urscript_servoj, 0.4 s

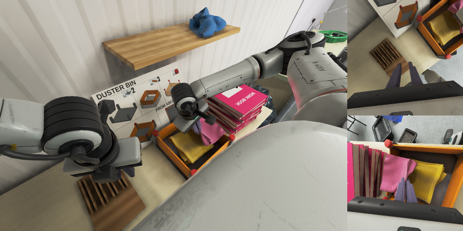R joints 93 64 -116 123 -113 91 -117, 356 -377 95, 0 -40 -92, -1 92 -40, 4. L joints 123 1 -115 113 -76 55 74, 339 -49 188, 15 -8 -99, -49 -87 0, 26. Torso joints 362. Base. Head -40 46. Camera 132 -52 582, 53 -45 -72, -64 -77 0
servoj([1.6300, 1.1166, -2.0164, 2.1538, -1.9649, 1.5905, -2.0495]) # right
rq_move(246) # right
servoj([2.1394, 0.0220, -2.0136, 1.9780, -1.3287, 0.9528, 1.2939]) # left
rq_move(204) # left
set_torso([0.362])
set_base([0.000, 0.000, 0.0000])
set_head([-0.6982, 0.8024])

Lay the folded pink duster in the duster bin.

servoj([1.5804, 0.9711, -2.0282, 2.1367, -1.9518, 1.5551, -1.9167]) # right
rq_move(250) # right
servoj([2.1384, 0.0217, -2.0147, 1.9783, -1.3302, 0.9513, 1.2949]) # left
set_base([0.000, 0.000, 0.0002])
set_head([-0.6965, 0.8024])
